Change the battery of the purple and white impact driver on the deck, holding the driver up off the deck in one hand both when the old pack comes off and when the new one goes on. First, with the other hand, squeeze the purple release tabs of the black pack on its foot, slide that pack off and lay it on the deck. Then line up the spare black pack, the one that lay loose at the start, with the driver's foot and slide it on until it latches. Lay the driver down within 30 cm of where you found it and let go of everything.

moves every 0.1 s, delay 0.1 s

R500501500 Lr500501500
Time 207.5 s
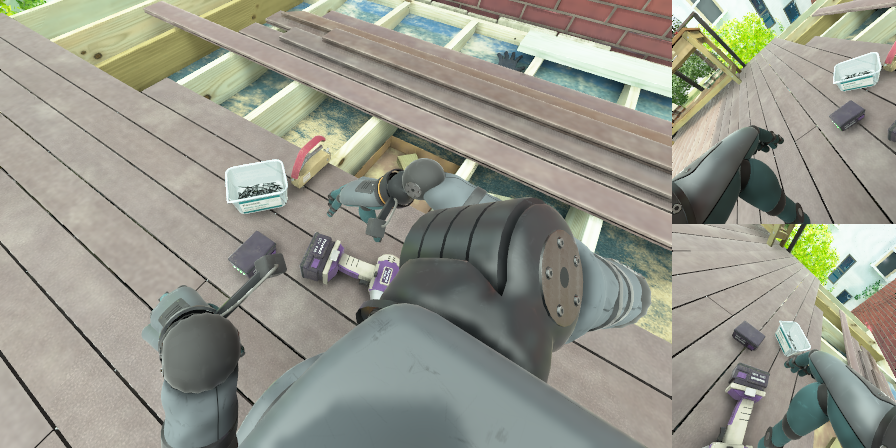C556 R508634343500600500419500559096t515488623i521606624m504606625r487607622l472604602e577586286 L451617285500600500581500441096t515512623i521394624m504394625r487393622l472396602e463611220 E446557

R496501501t500501500i500497501r500495500l500497502 L494499498500502501500t500499500r500505500l500503502e491500497
R489500502t500509502i500496501m500497500 L483498496500506501500t500491502i500505501m500503500e476499493
R480500503t500502501i500498501r500498500l500499501 L471497493499510502500t500498501i500502501r500502500l500501501e468498488
R473501505t500507502i500497501m500498500r500499500l500499501 L461496490498513503500t500492502i500503501l500501500e467497483
R468501506t500499500i500499500m500497500 L456494488499515503500t500501500m500502500e460492477
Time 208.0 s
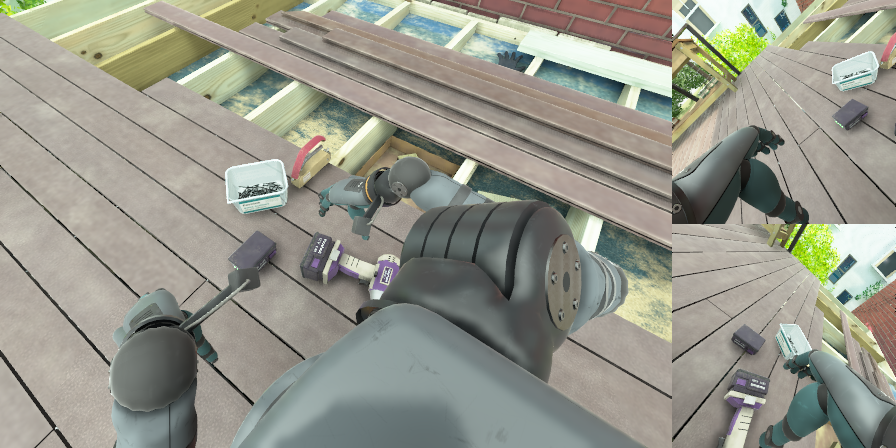C556 R504635341500600500419500558095t515492624i521603625m504604625r488602622l472602604e577589287 L444617279498600499574501433096t515507624i521397625m504396625r488398622l472399604e458612213 E446557

R465500505 L454494486499516503500i500501500e456488472
R464500505 L456492481499516503500e464488469
R464501505 L462489474499515503500e473489465
R463501505 L470487467499515503500
R464500505 L475486462499515503500
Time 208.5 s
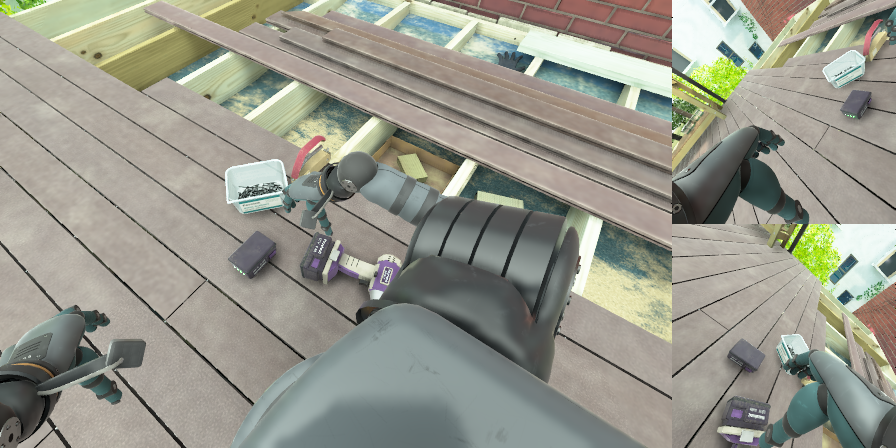C556 R484636344501600500419501558093t515493624i521601625m504601625r488602622l472601604e564596300 L420612268492600498551503414095t515508624i521398625m504398625r488397622l473402606e438606198 E446557

R464500506 L472488466499514502500
R464500506 L464491476498514502500
R464501505500500501500 L460492479498514503500
R464501505 L461490475499516503500
R463500505 L462488472499517503500e490482480
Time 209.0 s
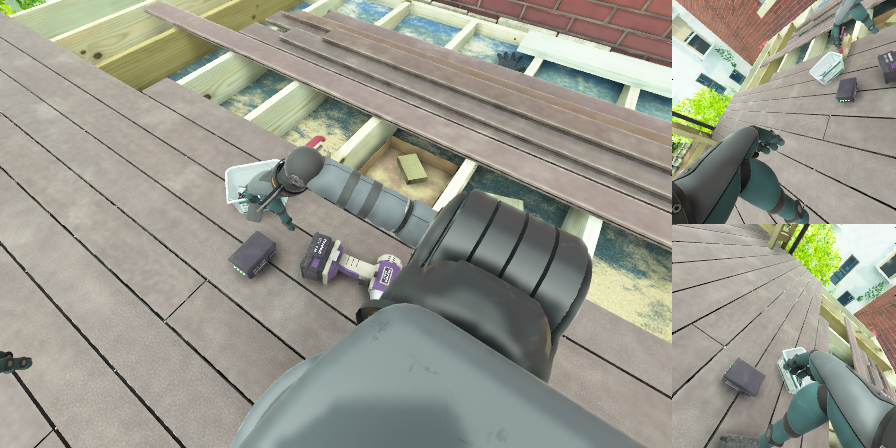C556 R464636347501600500419501558093t515492624i521601625m504601625r488602622l472601604e546601308 L401606251486599499525503403095t515508624i521398625m504398625r488397622l473402606e430597179 E446557

R464500505 L463488471499517504500e490483486
R467500505 L464489472498516504500
R470500505 L465489473498516503500
R476500504 L471491478499513503500
R484500502 L479494484499509502500
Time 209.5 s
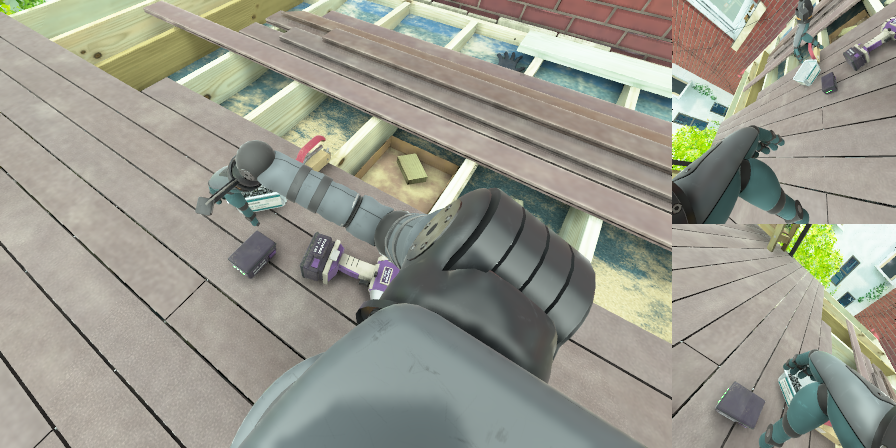C556 R445636349501600500419501558093t515492624i521601625m504601625r488602622l472601604e527602312 L380599236481598502494501400095t515508624i521398625m504398625r488397622l473402606e423586171 E446557

R491500501 L488496491499506501500
L497498497
hold
L501500500
hold
hold
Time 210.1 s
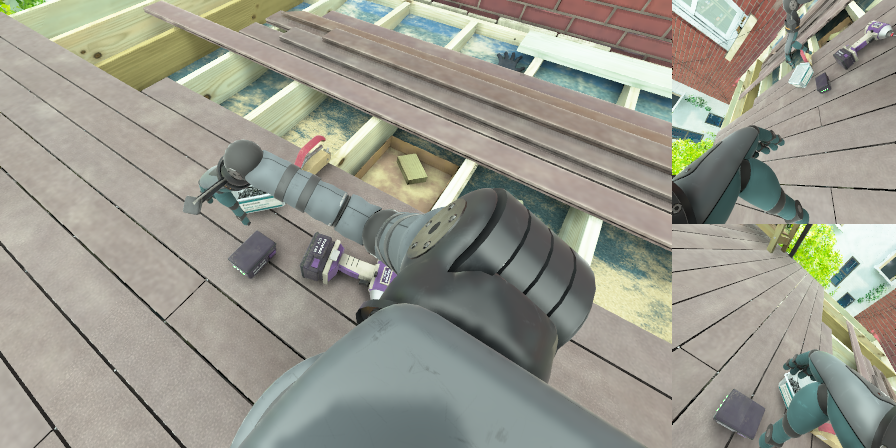C556 R442636350500600500419500558093t515492624i521601625m504601625r488602622l472601604e522602312 L376598233480598503487500401095t515508624i521398625m504398625r488397622l473402606e421583171 E446557

hold
R501501501
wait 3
R501502500 L501502500
R501506500e499507498 L501506500e501507500
R500513500e498514498 L501512500e500514501
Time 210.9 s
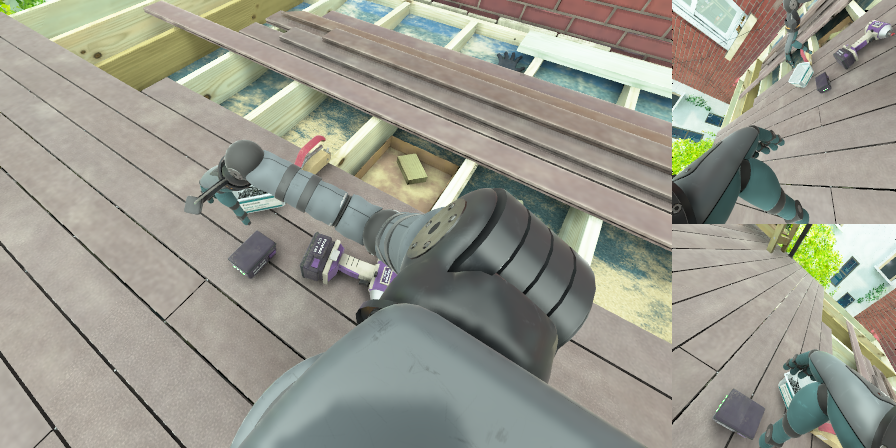C556 R442636350500600500419500558093t515492624i521601625m504601625r488602622l472601604e522602312 L376598232480598503487500401095t515508624i521398625m504398625r488397622l473402606e421583171 E446557

R500519500e499519499 L501518500e500519501
R500523500e499521499 L500522501e501521500
R500525500e500521499 L500525501e502522499
R500523500e500520499 L501523500e502522499
R501520500e500520500 L501520500e501520500
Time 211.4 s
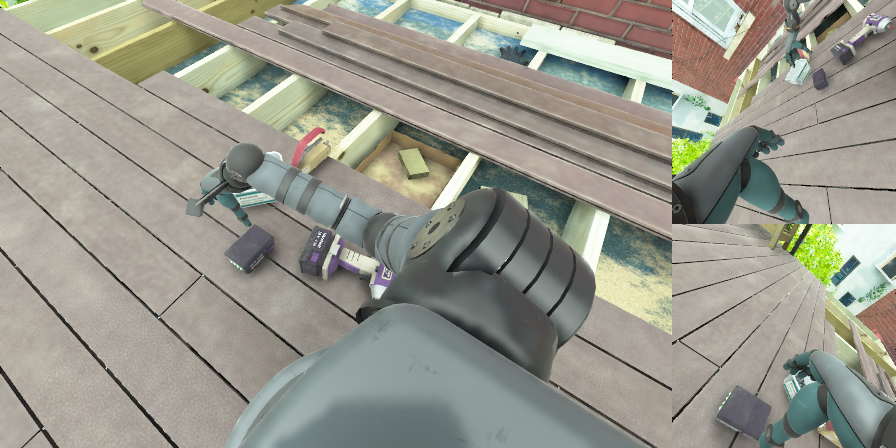C556 R441636351500600500419500559093t515492624i521601625m504601625r488602622l472601604e521601312 L374598234480598503486500401095t515508624i521398625m504398625r488397622l473402606e420582173 E446557

R501519500e500520500 L501518500e500520500
R501520500e500520500 L500519500e500520500
R500519500e499520500 L500518500500500501500e500520500
R500520500e499520500 L501520500e500521500
R500520500e499520500 L501520500e500521500
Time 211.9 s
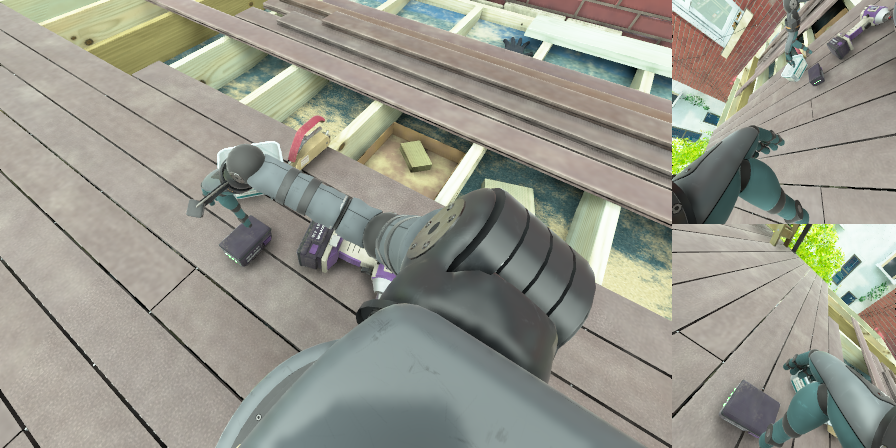C556 R443643349500600500419500558093t515492624i521601625m504601625r488602622l472601604e523608310 L377605232479598503486500401095t515508624i521398625m504398625r488397622l473402606e422589171 E446557

R500520500e499520500 L500519500e500520500
R500520500e499520500 L500519500e500519500
R500519500e500520500 L501519500e500519500
R501520500e500520500 L501519500e500520500
R501519501e500520500 L501518500e500520500
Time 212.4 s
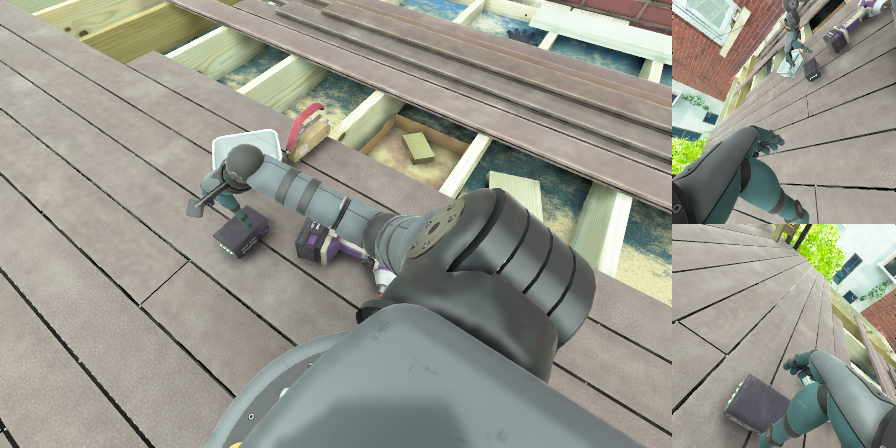C556 R441638350500600500419500559093t515492624i521601625m504601625r488602622l472601604e521603311 L374600234479598503486500401095t515508624i521398625m504398625r488397622l473402606e419584172 E446557

R500516501e499519501 L500515500e498519501
R500509500e499514502 L500509500e498513501
hold
R500501500
hold
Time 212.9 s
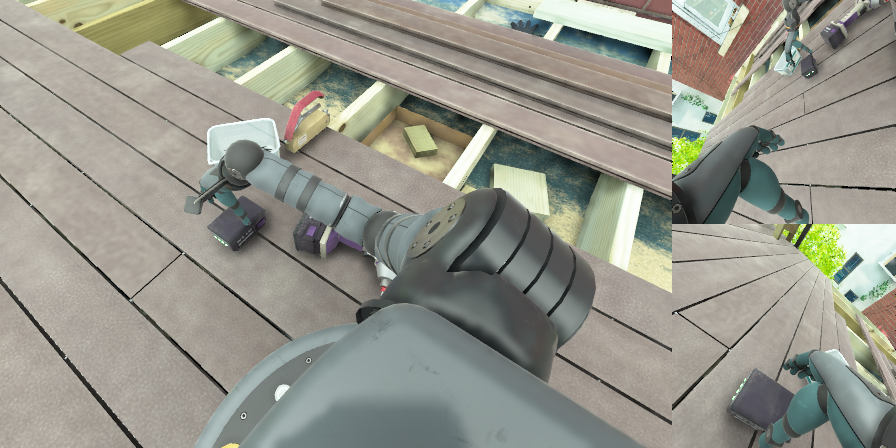C557 R438636353500600500419500559093t515492624i521601625m504601625r488602622l472601604e517603314 L371599236479598503486500401095t515508624i521398625m504398625r488397622l473402606e415584174 E446557

hold
hold
E503500
E521500
E551499
R500500500 E580498
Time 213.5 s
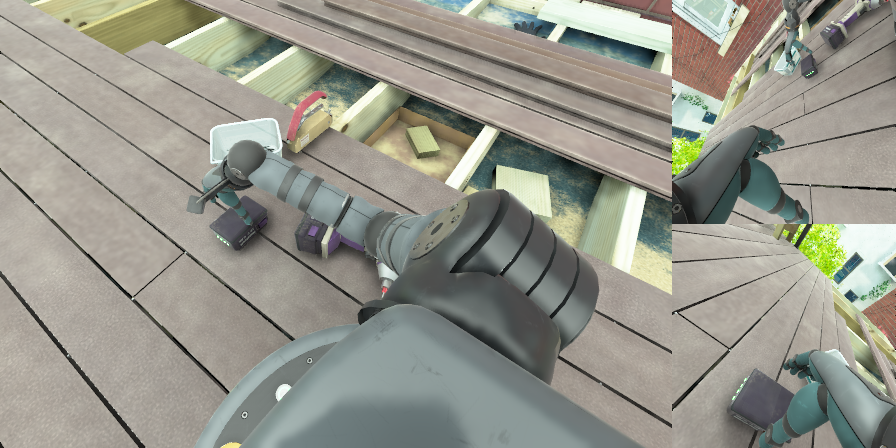C557 R439637353500600500420500560093t515492624i521601625m504601625r488602622l472601604e518603314 L371599237479598503485500401095t515508624i521398625m504398625r488397622l473402606e415584175 E447557

E596498
E590498
E563499
hold
hold
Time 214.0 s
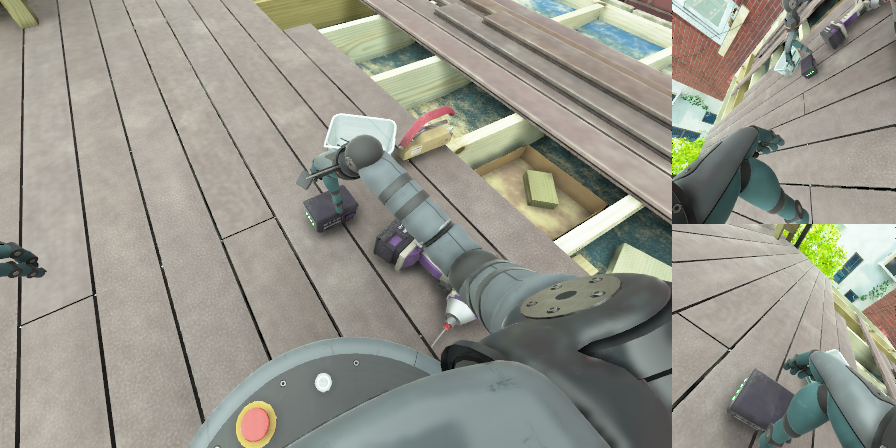C556 R496637364500600500450500587093t515492624i521601625m504601625r488602622l472601604e553603295 L387599284482598511447500415095t515508624i521398625m504398625r488397622l473402606e403584210 E472556

hold
hold
hold
hold
R500512500
R500524501
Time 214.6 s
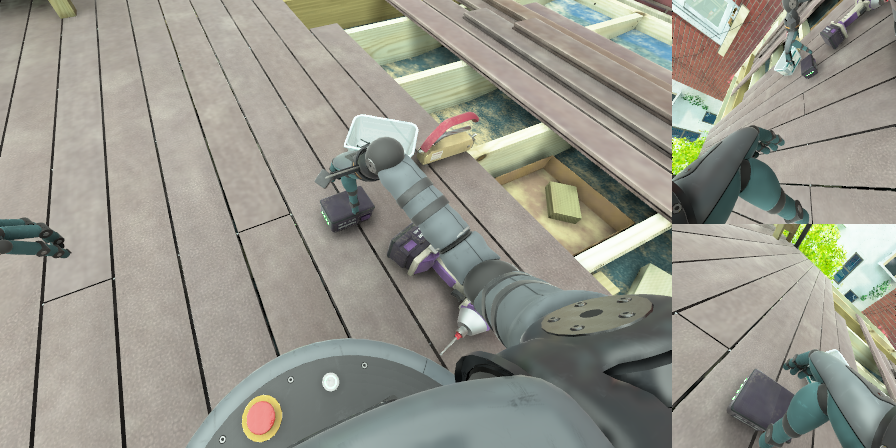C556 R506637361500600500458500591093t515492624i521601625m504601625r488602622l472601604e557603288 L391599291483598513440500420095t515508624i521398625m504398625r488397622l473402606e400584215 E475556

R500529501
R500529501
R500526500
R500520499
R501511500
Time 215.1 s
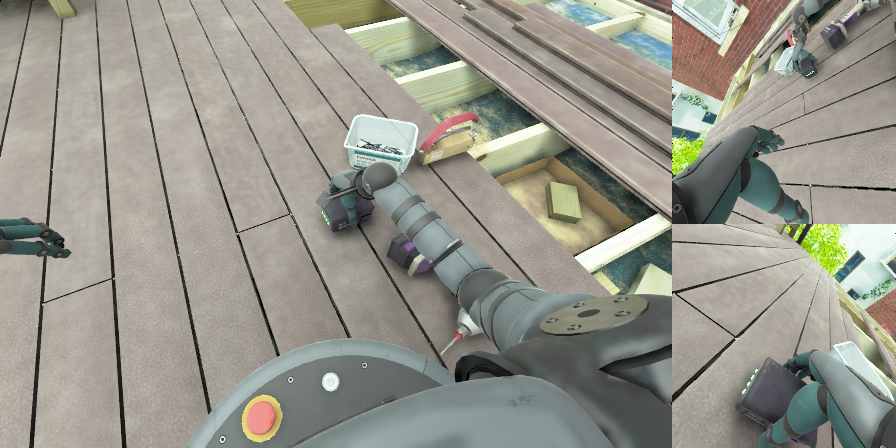C556 R506652361500600500458500591093t515492624i521601625m504601625r488602622l472601604e555605285 L391599291483598513440500420095t515508624i521398625m504398625r488397622l473402606e400584215 E475556

hold
R500500500
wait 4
R499500501
hold
hold
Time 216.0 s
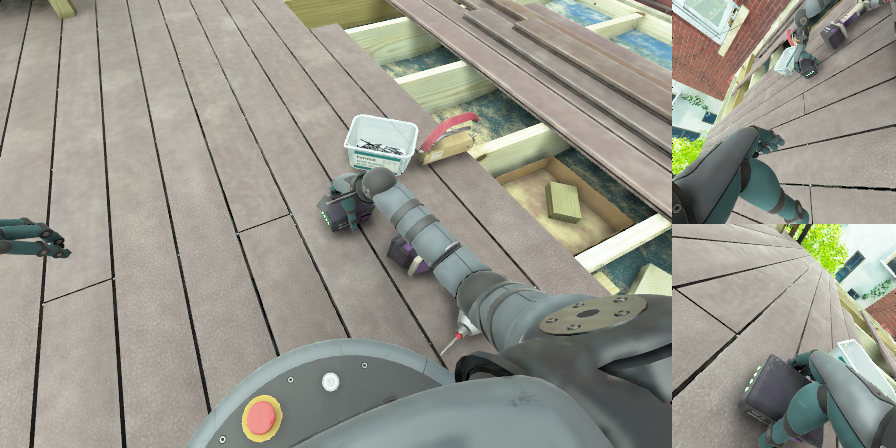C556 R506654361500600500458500591094t515492624i521601625m504601625r488602622l472601604e555605285 L391599291483598513440500420095t515508624i521398625m504398625r488397622l473402606e400584215 E475556

hold
Ri500495500m500495500r500495500l500498501
hold
Ri500495500m500495500r500495500
Ri500495500m500495500r500495500
Ri500495500m500495500r500495500l500499501
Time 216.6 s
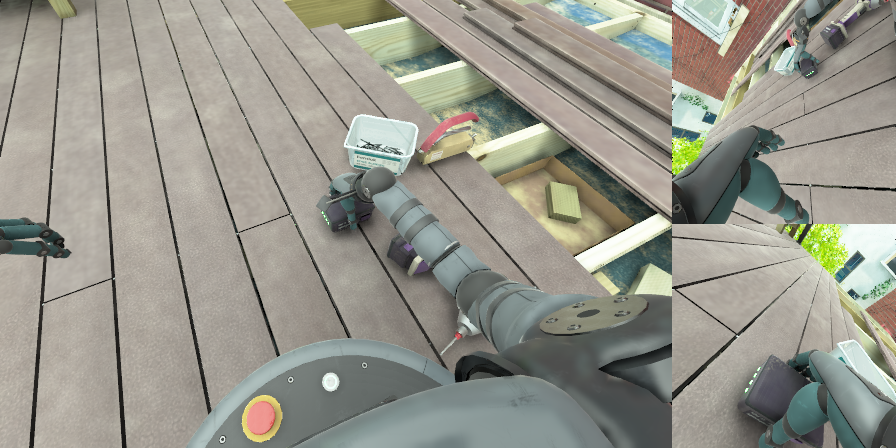C556 R506654361500600500458500591089t515492624i521595625m504596625r488596622l472599605e555605285 L391599291483598513440500420095t515508624i521398625m504398625r488397622l473402606e400584215 E475556

Ri500495500m500495500r500495500
Ri500495500m500495500r500495500l501498501
Ri501500500m500495500r500495500
Rt500507502i500497500m500499500r500495500
Rt500521504i500491501m500497500r500499500l500499500
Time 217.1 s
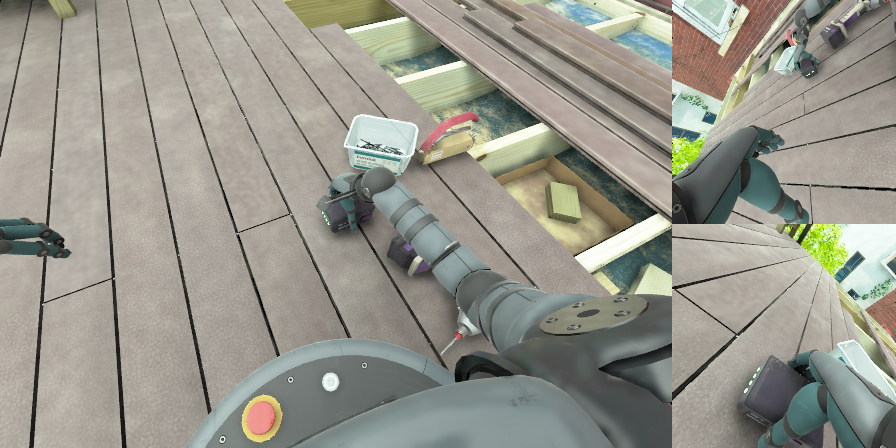C556 R506654361500600500458500591084t515491624i521590625m504590625r488589622l473597606e554605285 L391599291483598513440500420095t515508624i521398625m504398625r488397622l473402606e400584215 E475556

Rt501534503i499485500m500494499r500497500l500499501
Rt500535502i499482500m500491499l499500500
R500495500t499529501i499480499m500489499r501494500l500491503
R500485500i500479499
R497475499500503500500t498523500m501488498r501493500
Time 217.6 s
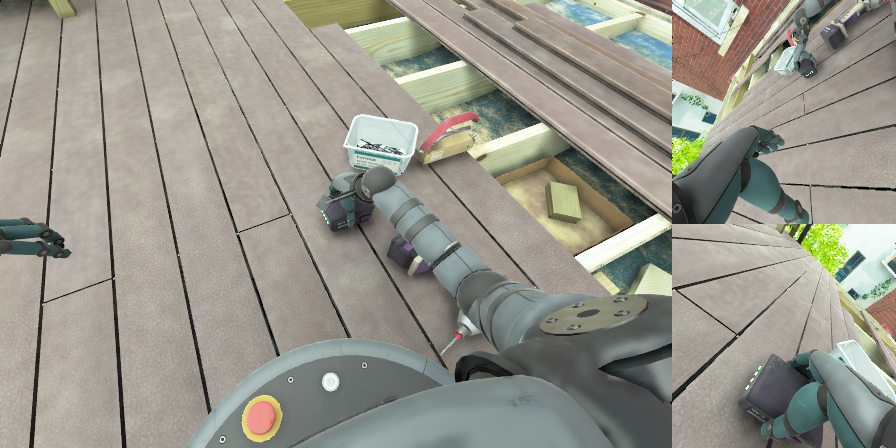C556 R506653361500600500458500591073t517503626i520591625m504591626r487590622l472593608e555605285 L391599291483598513440500420095t515508624i521398625m504398625r488397622l473402606e400584215 E475556

R491471495501506500500t497524500i500479499r500493500l501496501
R484478490500510500500
R478490487500514500500t496524501
R474498485500516501500
R473500483500517501500
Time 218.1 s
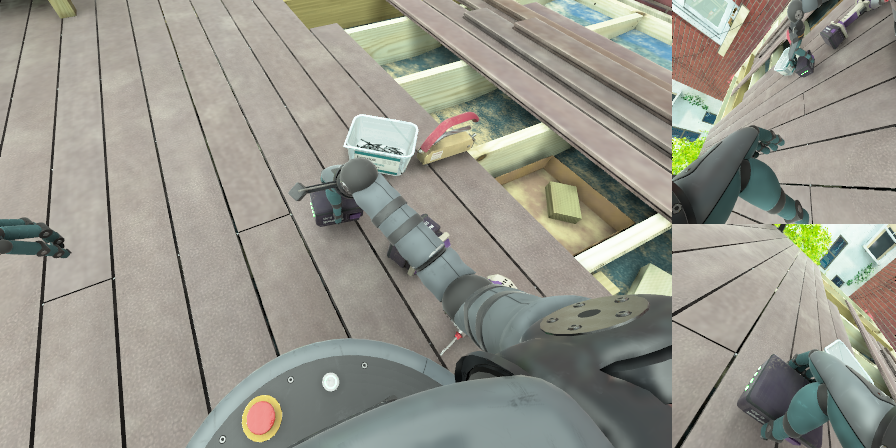C556 R498643356500600500475500597073t516501626i521590625m504589625r487589622l472590608e550607284 L391599291483598513440500420095t515508624i521398625m504398625r488397622l473402606e400584215 E475556

R474500483500517500500e477502497
R474500483500517500500t496526501m500490499l501498501e482498505
R474499484500517500500e481495508
R474499484500516500500e478494508
R474499484500516500500e475492507
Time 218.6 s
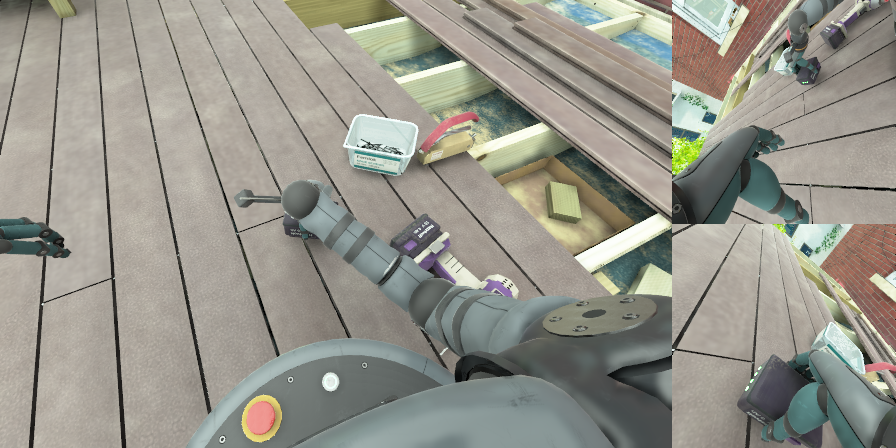C556 R483643347500600500508500600074t515500626i521590625m504590625r487589622l472592608e537608283 L391599291483598513440500420095t515508624i521398625m504398625r488397622l473402606e400584215 E475556

R475500484499517500500t496525501r501494500l502498501e470493503
R474500484499517500500e468492500
R474501484500516500500l502501500e469489502
R480508487500513500500e477488505
R489519493500507500500e489491506
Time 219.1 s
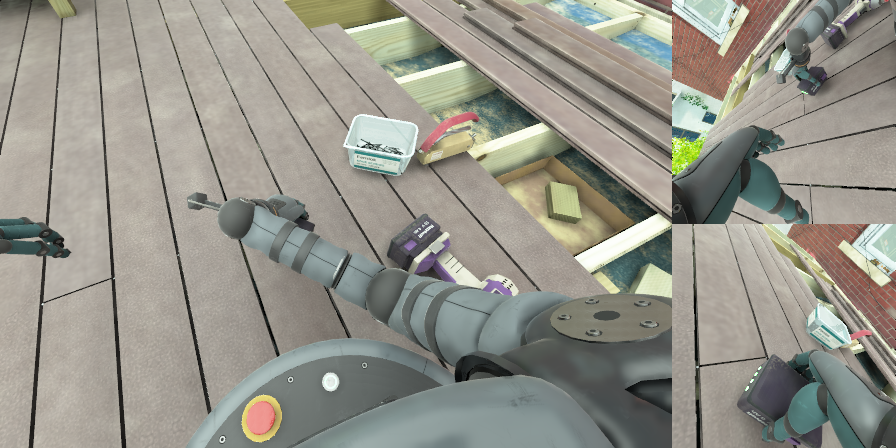C556 R469644338500600500538500592074t513501626i521590626m504590625r488589622l473594607e521603285 L391599291483598513440500420095t515508624i521398625m504398625r488397622l473402606e400584215 E475556

R496523497500503501500t499525501l500497501e497495505 L501500500
R499518499l500495502e499498504
R501512500t501526501i500483499m501492499l499494502e500499502
R501506499
Rt502526501l500495502
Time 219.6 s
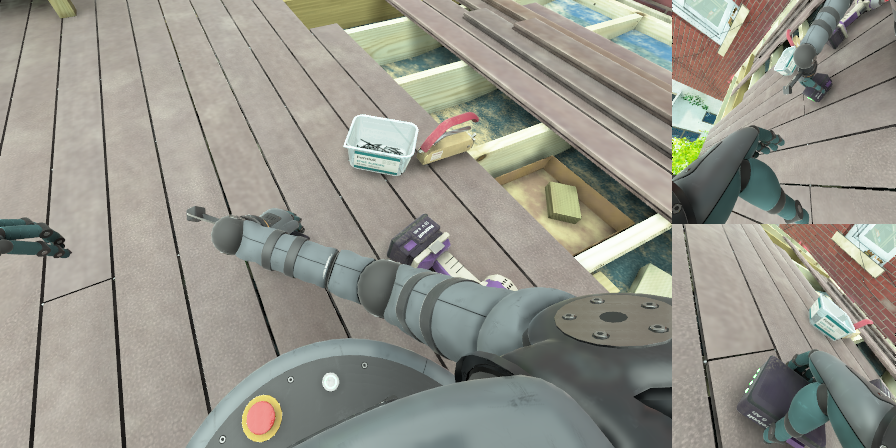C556 R467653337500600501542499591073t512500626i521588625m504588625r488588622l473592608e519601287 L391599291483598513440500420095t515508624i521398625m504398625r488397622l473402606e400584215 E475556

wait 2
R501503499t501513502i500492500m500497500r500497500l500498501
Rt499500500i499500500m500501500r500501500l500501500
Rt499499500i500501500
Ri500501500m500502500r500502500l500501500
Rt500500501i500502500m500502500r500502500l500501500
Rt500501500i500502500m500503500r500503500l500502499
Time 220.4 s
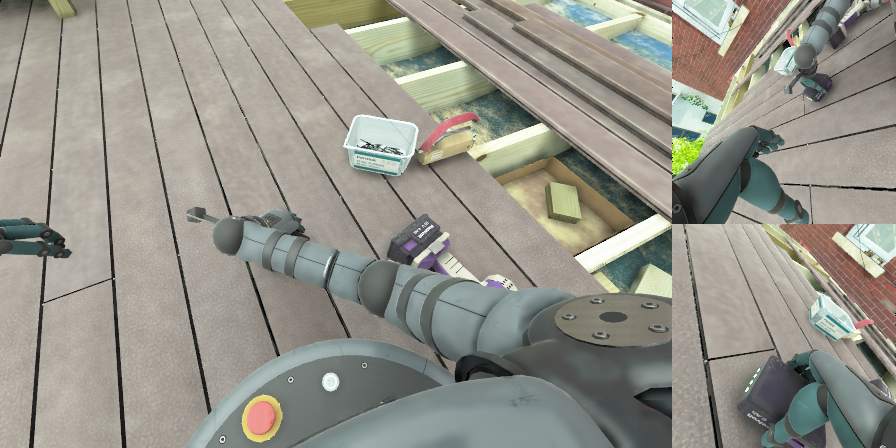C556 R467653337500600501542499591080t512495625i521590625m505590625r488589622l472594607e519601287 L391599291483598513440500420095t515508624i521398625m504398625r488397622l473402606e400584216 E475556

Rt502498499i500507500m500508500r500509500l500504498
Rt502497499i500510500m500509500r500510500l500507497
Rt503494499i500508500l500505498
R500500500t502496499i500502500l500502499
Rt501500500e500497505
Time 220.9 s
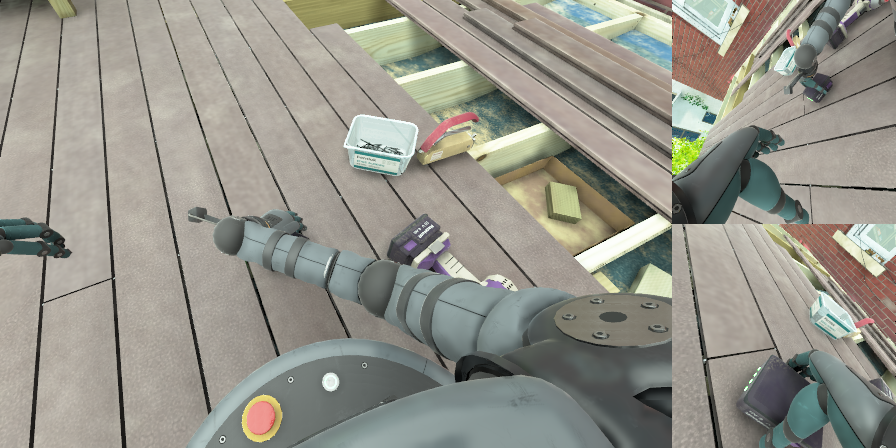C556 R467654337500600500543500590096t514490623i521601625m504599625r488600622l472601604e519601287 L391599291483598513440500420095t515508624i521398625m504398625r488397622l473402606e400584215 E475556

Re502493512
Rt499502501l500499500e503489517
Rt500503501e503487518
Rt500504501e502486517
Rt500504501l500499501e500485516
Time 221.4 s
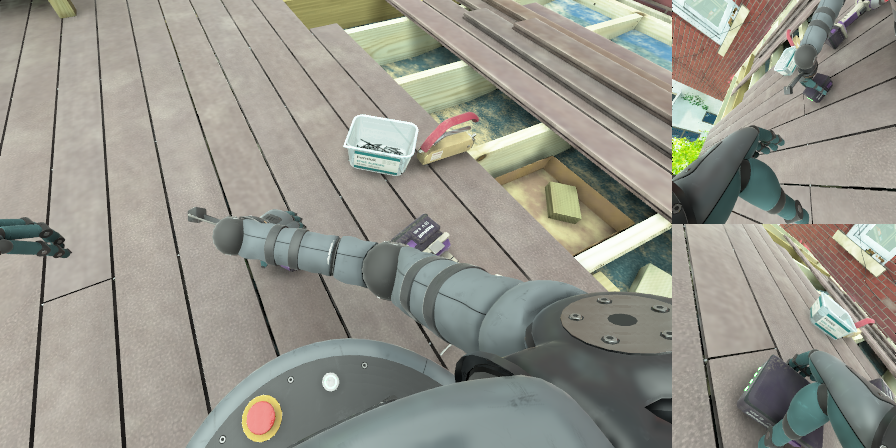C556 R467654337500600500542500591095t515490624i521600625m504600625r488601622l472600604e521597293 L391599291483598513440500420095t515508624i521398625m504398625r488397622l473402606e400584215 E475556

Rt500503500e499484515
Rt500502500l500499501e498483515
Rl500501500e497483513
Re495482512
Re494482511
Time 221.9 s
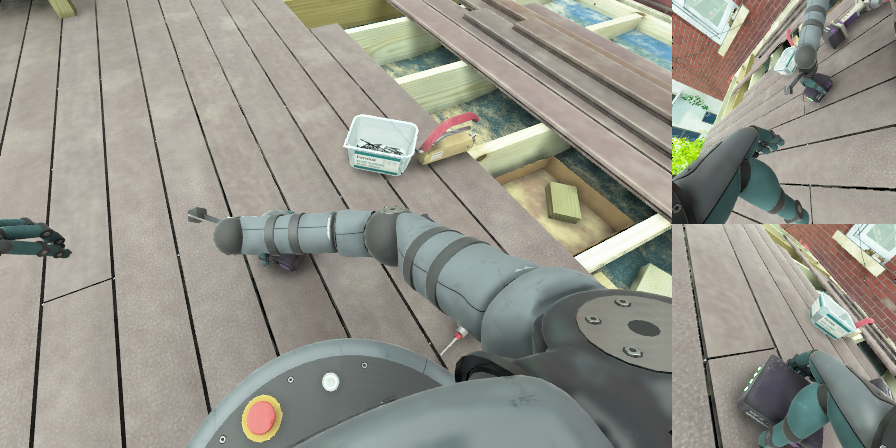C556 R467654337500600500543500590091t515494624i521600625m504600625r488601622l472599605e521588302 L391599291483598513440500420095t515508624i521398625m504398625r488397622l473402606e400584215 E475556

Rt500499500e493482510
R500497500e493482509
R500487500e498484508
R500476499e503486509
R503465499500501500500e508483511
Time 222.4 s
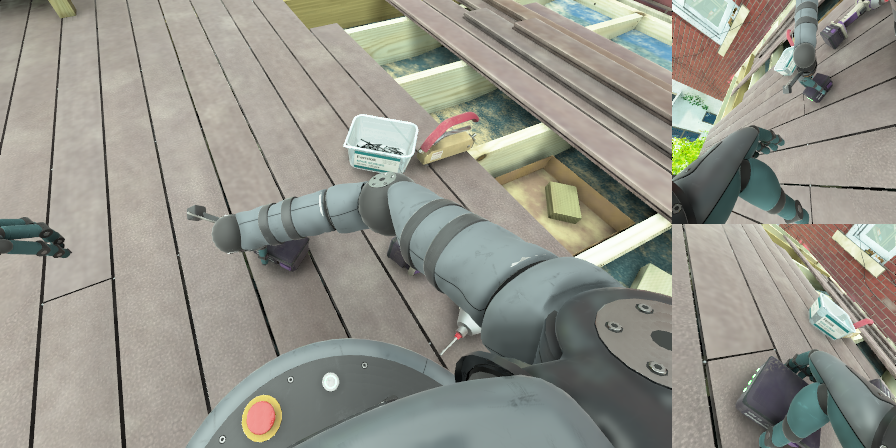C556 R467651337500600500543500590092t515493624i521600625m504600625r488601622l473599605e519578307 L391599291483598513440500420095t515508624i521398625m504398625r488397622l473402606e400584215 E475556

R509460499500502500500e513480513
R524468497500504500500e523481514
R538480494499505500500e533487513
R545489493499507500500
R547494492500507500500
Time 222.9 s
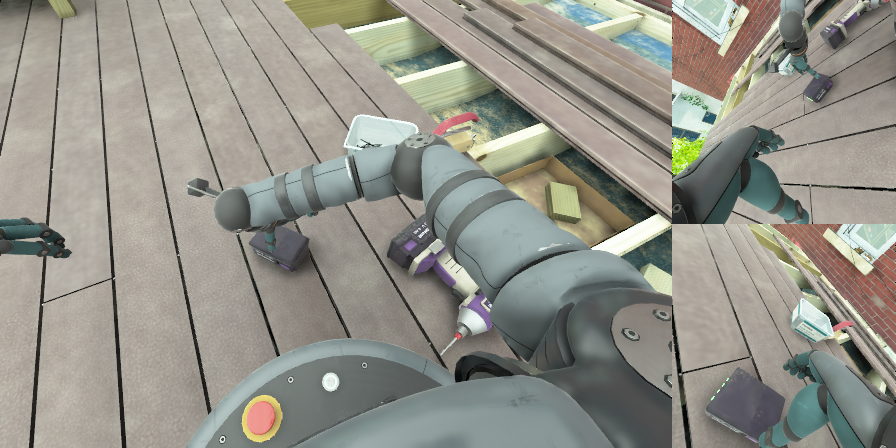C556 R477634335500600500547500588092t515493624i521600625m505600625r488601622l473599605e530568314 L391599291483598513439500420095t515508624i521398625m504398625r488397622l473402606e400584215 E475556

R548496492500507500500
R548497493499508500500
R548498493499508499500e538495497
R548500492500507499500e539496494
R548501493500507500500e540498490
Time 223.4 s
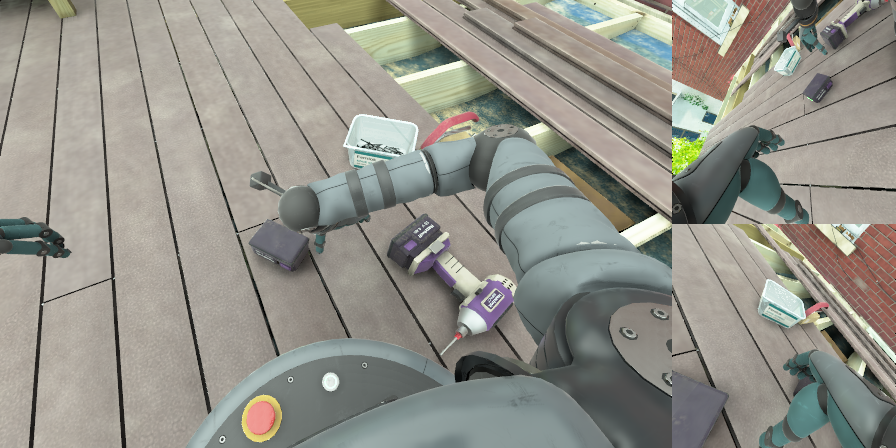C556 R504632331500600500560500580092t515493624i521600625m505600625r488601622l473599605e553567315 L391599291483598513440500420095t515508624i521398625m504398625r488397622l473402606e400584215 E475556

R548502493500508500500
R547502493500508500500
R548504492499508499500
R548506492499507499500
R547507493500507500500
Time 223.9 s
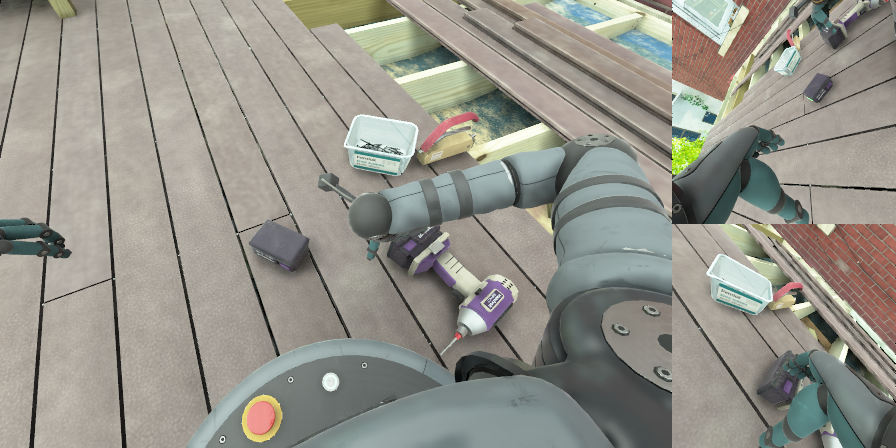C556 R530633327500600500571500570092t515493624i521600625m505600625r488601622l473599605e576565307 L391599291483598513440500420095t515508624i521398625m504398625r488397622l473402606e400584215 E475556

R547507493500508500500
R547508493500507500500
R545508493500507500500
R541507493500507500500
R532505495500505500500
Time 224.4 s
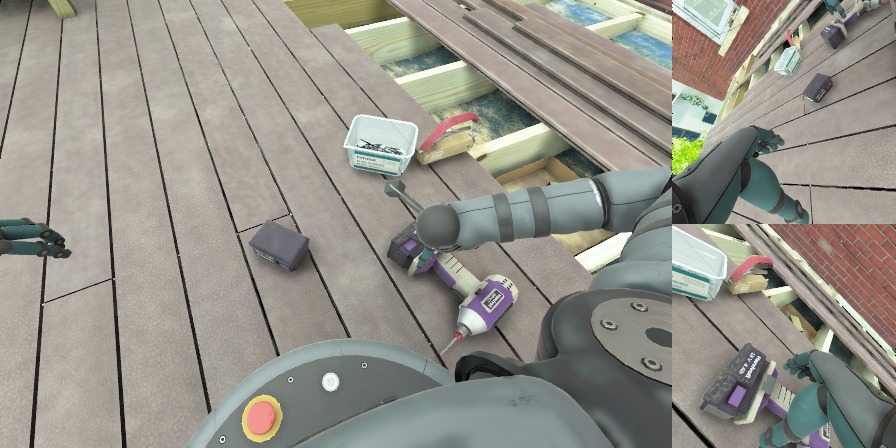C556 R556637323499600500580501560092t515493624i521600625m505600625r488601622l473599605e594558293 L391599291483598513440500420095t515508624i521398625m504398625r488397622l473402606e400584215 E475556

R521503497500503500500
R510502498
hold
hold
R500502500
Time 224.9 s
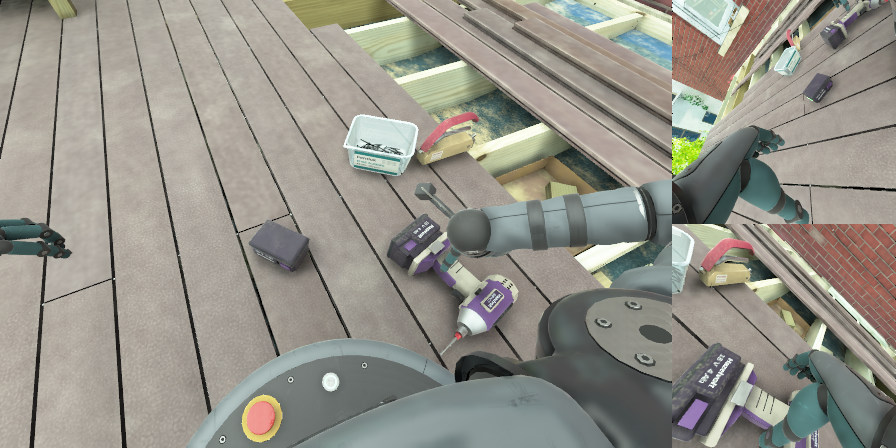C556 R566638321499600500583501556092t515493624i521600625m505600625r488601622l473599605e598555287 L391599291483598513440500420095t515508624i521398625m504398625r488397622l473402606e400584215 E475556

R499511500
R499521500
R500528500
R500532501
R500532500e487515512
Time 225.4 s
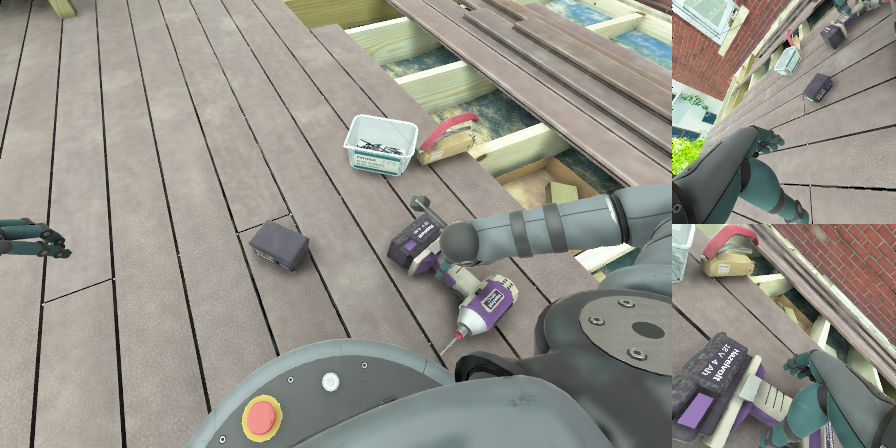C556 R566648321500600500583501556092t515493624i521600625m505600625r488601622l473599605e596559290 L391599291483598513440500420095t515508624i521398625m504398625r488397622l473402606e400584215 E475556

R500528500e487512512
R500521501
R500515500
R500508499
hold
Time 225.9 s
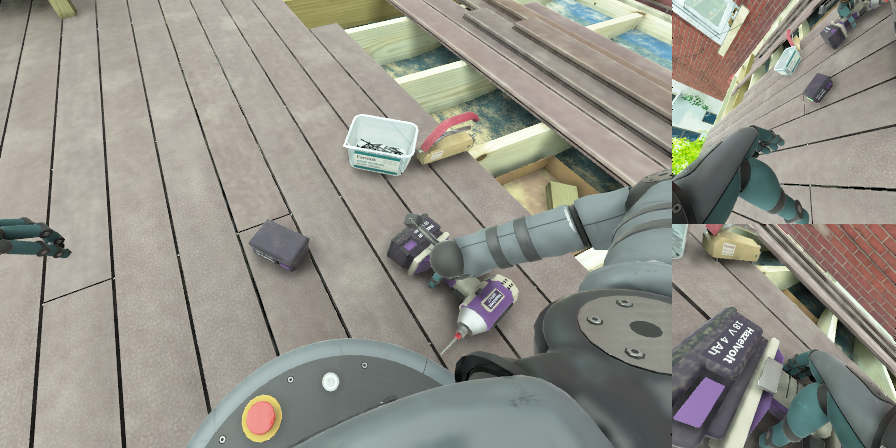C556 R566660321499600500583501556092t515493624i521600625m505600625r488601622l473599605e590565295 L391599291483598513440500420095t515508624i521398625m504398625r488397622l473402606e400584216 E475556

hold
Rt501508500i500498500m499493500r500495500l500494503
Rt502517501i500488502m499487500r499487501l496494503
Rt503529502i502487502m499490501r497487501l497488505
R500501500t502527501i503486502m499487499r496487500l498488504
Rt502525498i503486500m500487498r498487499l498488503
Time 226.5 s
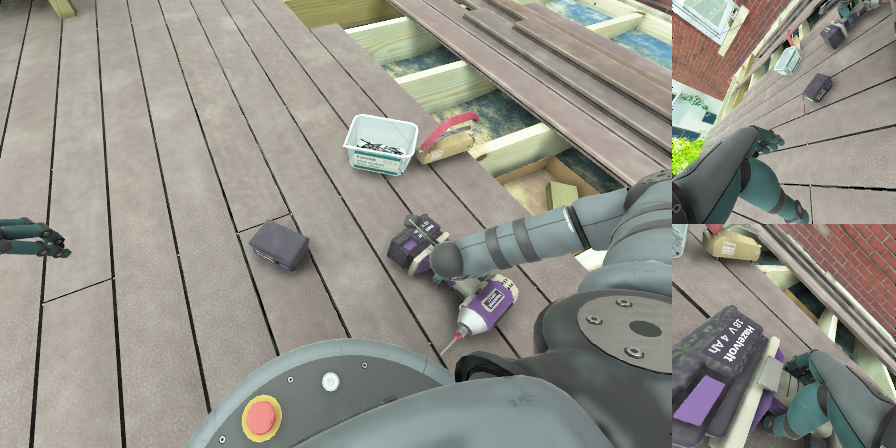C556 R566660321499600500583501556059t518514626i522588627m503588626r486588623l470589610e590565295 L391599291483598513440500420095t515508624i521398625m504398625r488397622l473402606e400584216 E475556

Rt500493498i502486500m501487498r500487499l499488502
Rt502506498i503486499m501488497r501488498l499488502
Rt502516499i502486499m501488497r502488497l500488501
R499501500500500500500t502517500i500487498m501488496r502488497l500488500
Rt501516499i497487497m501489495r502488496l501488500
